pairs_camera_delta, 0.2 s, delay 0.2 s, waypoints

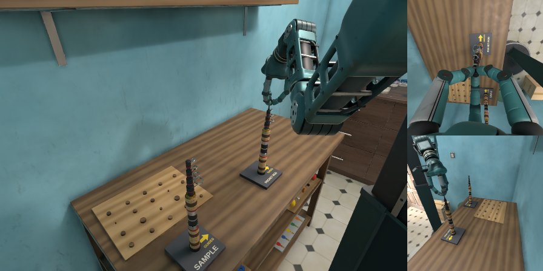R 237 -124 785, -2 82 58, 22 57 -79, 4, tips 0 -10 151, 10 6 152, -9 5 152. Base. Camera 625, -3 -87 -49

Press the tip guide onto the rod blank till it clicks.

position x=-1 y=+3 z=+1 rotation rx=-0.3 ry=+0.0 rz=+0.0 grip=+9 thumb thumb_x=+1 thumb_y=+19 thumb_z=-11 index index_x=-27 index_y=-17 index_z=-22 middle middle_x=+26 middle_y=-10 middle_z=-17 | base forward=+0 left=+0 turn_left=+0.1
